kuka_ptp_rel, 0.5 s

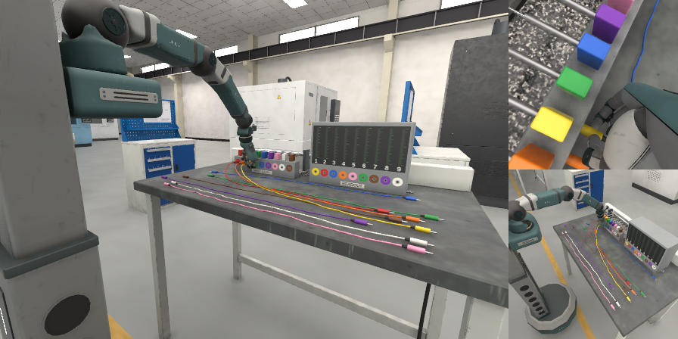R joints -9 83 46 41 115, 755 136 42, 30 60 -74, -10 -75 -65, 0, tips 13 37 105, 19 56 108, 6 45 62. Torso joints 820. Base. Camera -201 -573 260, 81 56 -20, 57 -82 0

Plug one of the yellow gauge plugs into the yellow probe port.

PTP_REL {A1 0.06, A2 -3.19, A3 6.27, A4 -3.02, A5 0.22}
GRIP(0.1)
SET_thumb({thumb_x -8.4, thumb_y -26.0, thumb_z 16.3})
SET_index({index_x -5.8, index_y 25.4, index_z 18.3})
